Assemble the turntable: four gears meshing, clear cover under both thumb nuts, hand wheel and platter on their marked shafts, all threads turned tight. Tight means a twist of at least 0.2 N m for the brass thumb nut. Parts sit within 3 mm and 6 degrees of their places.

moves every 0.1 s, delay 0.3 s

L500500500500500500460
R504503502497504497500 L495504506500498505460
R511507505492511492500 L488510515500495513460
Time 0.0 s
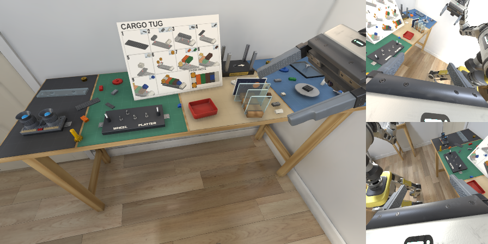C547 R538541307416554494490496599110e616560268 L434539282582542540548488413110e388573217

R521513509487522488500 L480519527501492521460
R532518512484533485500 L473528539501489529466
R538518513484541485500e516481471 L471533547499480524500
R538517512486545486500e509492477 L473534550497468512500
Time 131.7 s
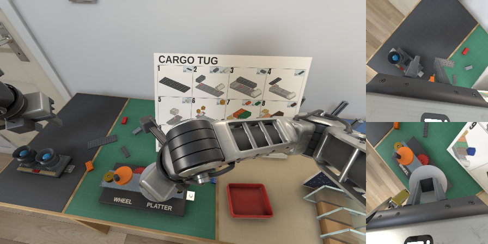C547 R486592292468592523559500581031e567564303 L408583324485591539593500536037e373525245

R500506500
R500506500
hold
hold
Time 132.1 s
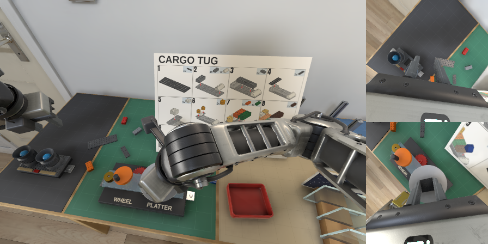C547 R486593292468592524561500579031e568565302 L408582324485591539593500536037e373525245

hold
R500501500500500499513
hold
R500501500
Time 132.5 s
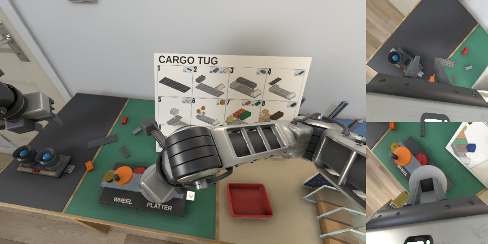C547 R486594292468592524561501579031e568566302 L408583324485591539593500536037e373525245

hold
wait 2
R501492499
R502482499
R502470499e495474515
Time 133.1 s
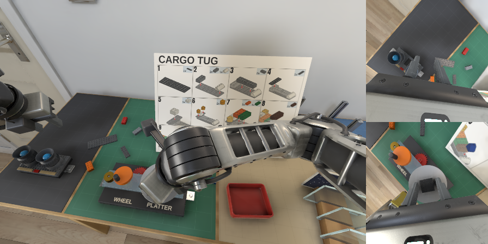C547 R486594292469592524561500579044e568565302 L408583324485591539593500536037e373525245

R502461498e495458522
R502457498e496450521
R502459498e498451516
R501469499e500460510
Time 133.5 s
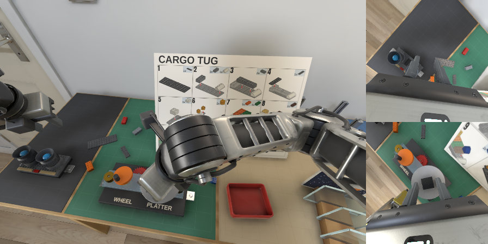C547 R487584291469592524561500579044e565555308 L408582324485591539593500536037e373525245

R501479500e501471505
R500489500500500500500e502486503
Re501494501
hold
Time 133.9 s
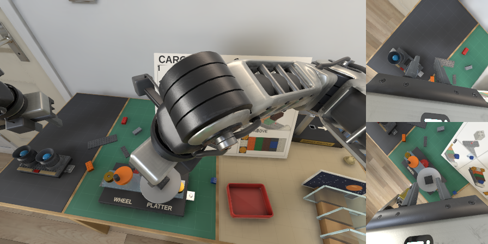C547 R488568290469592524561500580044e565536313 L408582324485591539593500536037e373525245

hold
hold
hold
hold
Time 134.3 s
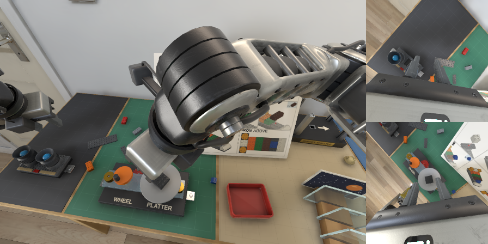C547 R488566290468592524561500580044e565535313 L408582324485591539593500536037e373525245

hold
hold
hold
hold
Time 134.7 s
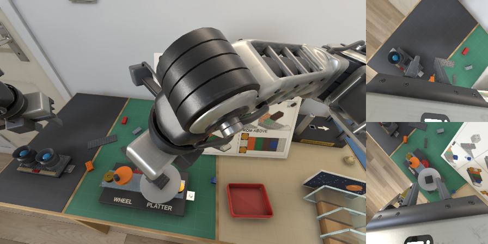C547 R488566290468592524561500580044e565535313 L408583324485591539593500536037e373525245

hold
hold
hold
hold
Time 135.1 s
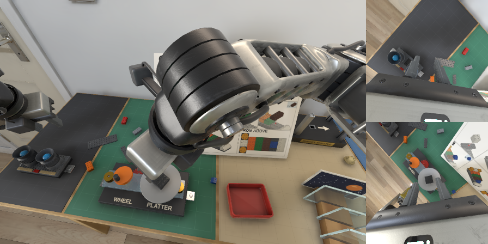C547 R488566290468592524561500580044e565535313 L408583324485591539593500536037e373525245

done
